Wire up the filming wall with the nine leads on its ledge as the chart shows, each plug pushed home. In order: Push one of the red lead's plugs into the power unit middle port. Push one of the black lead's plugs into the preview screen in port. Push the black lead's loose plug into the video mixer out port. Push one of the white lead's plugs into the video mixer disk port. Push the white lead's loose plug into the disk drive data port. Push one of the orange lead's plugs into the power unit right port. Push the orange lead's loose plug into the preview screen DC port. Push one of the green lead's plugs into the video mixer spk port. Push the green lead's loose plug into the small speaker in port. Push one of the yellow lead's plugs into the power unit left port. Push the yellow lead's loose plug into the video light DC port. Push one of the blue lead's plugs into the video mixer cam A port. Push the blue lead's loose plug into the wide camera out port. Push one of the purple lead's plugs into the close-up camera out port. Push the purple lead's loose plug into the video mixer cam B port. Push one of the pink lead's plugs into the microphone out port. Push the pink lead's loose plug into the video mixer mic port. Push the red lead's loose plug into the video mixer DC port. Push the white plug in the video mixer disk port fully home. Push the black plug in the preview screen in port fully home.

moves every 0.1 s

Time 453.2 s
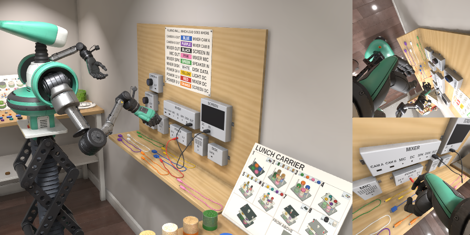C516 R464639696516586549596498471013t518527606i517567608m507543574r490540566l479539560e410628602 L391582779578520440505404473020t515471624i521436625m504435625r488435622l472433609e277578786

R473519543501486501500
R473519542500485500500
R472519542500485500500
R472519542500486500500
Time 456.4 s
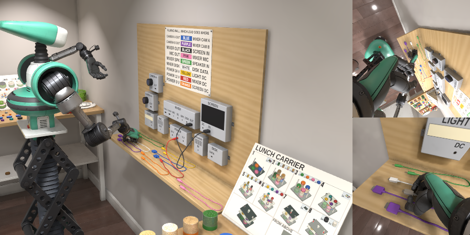C516 R425685762473585545585499553009t518531605i517566608m507544575r490540566l479539560e405634643 L391581779578520440504404473020t515471624i521436625m504435625r488435622l472433609e277578786

Ri500501500
R499506500t499499502i500497500
Rt499502501i501495500
R499506499i500495500
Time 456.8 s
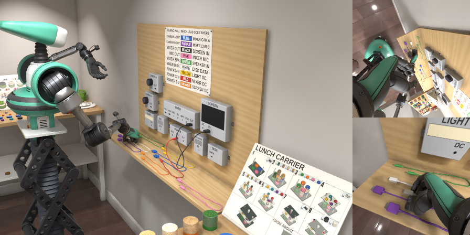C516 R425685762473585545585499553007t518531606i518563608m507544575r490540566l478539560e405634643 L391581779578520440504404473020t515471624i521436625m504435625r488435622l472433609e277578786

Rt500503500i501494499
Rt499503500i501494499r501500500
Ri501495500
Rt499500500i500499500
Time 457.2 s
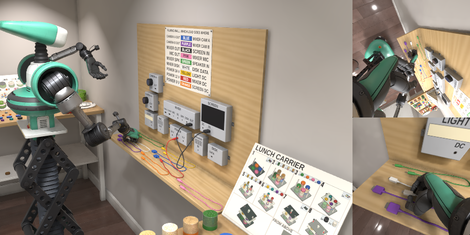C516 R425685762473585545585499553004t518532606i518559609m507544575r490540567l478539560e405634643 L391581779578520440504404473020t515471624i521436625m504435625r488435622l472433609e277578786

Rt500509496i502490495m500500498r500500498l500500499
Rt502519490i504482488m500500497r500500497l501500497
Rt503524486i505478484m500500497
Rm500500497r500500497l501501497
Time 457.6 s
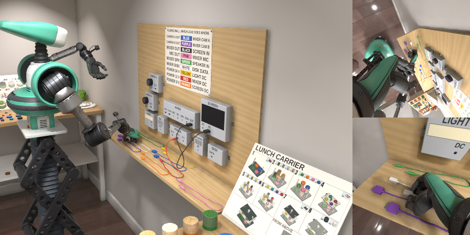C516 R425685762473585545585499553003t519533606i518558608m507544571r490540564l479539557e405634643 L391581779578520440504404473020t515471624i521436625m504435625r488435622l472433609e277578786

R499506499t502524485m500500497r500500497
Ri505477483m500500497r500500497l500500498
Rm500500497r500500497l500500498
hold
Rt502524484m500500497r500500497l500501498
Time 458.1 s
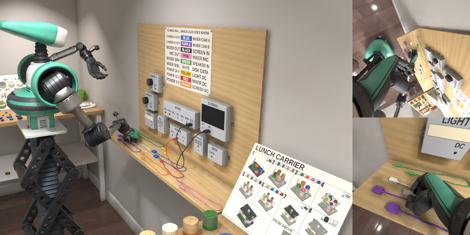C516 R425685762473585545585499553002t519534606i519558608m507544567r490540561l479540554e405634643 L391581779578520440504404473020t515471624i521436625m504435625r488435622l472433609e277578786

R499504499
R499496499m500500497r500501497l500501498
R499486499e505497497
R500475500e508496496
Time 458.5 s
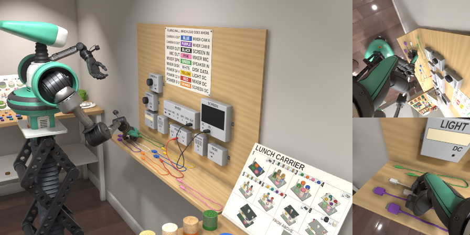C516 R425683761473585544585500553002t519534607i519558609m507544564r490541558l478541552e406634642 L391582779578520440505404473020t515471624i521436625m504435625r488435622l472433609e277578786

R500472500t502525484i505476482m500501499r500501498l500501499e508496497
R500482500e505498499
Re502498500
hold
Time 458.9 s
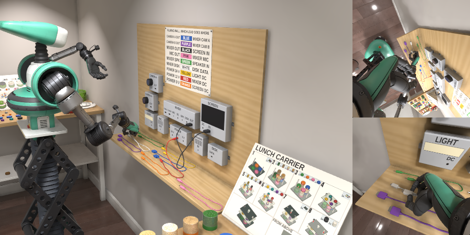C516 R425675761472585544585500553002t519534607i519558609m507545563r490542556l478542551e408633642 L391581779578520440504404473020t515471624i521436625m504435625r488435622l472433609e277578786

R500500500
R501497498500501500500
R506485491500504500500
R511472484500507500500
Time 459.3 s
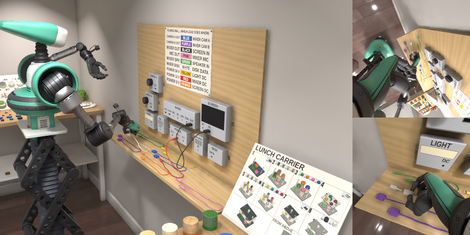C516 R427671759474585546587500549002t519534607i519558609m507545563r490542556l478542551e408633640 L391582779578520440504404473020t515471624i521436625m504435625r488435622l472433609e277578786

R515463479500509500500
R518457476500510500500
R519455475500511500500e511494486
R519454475500511500500
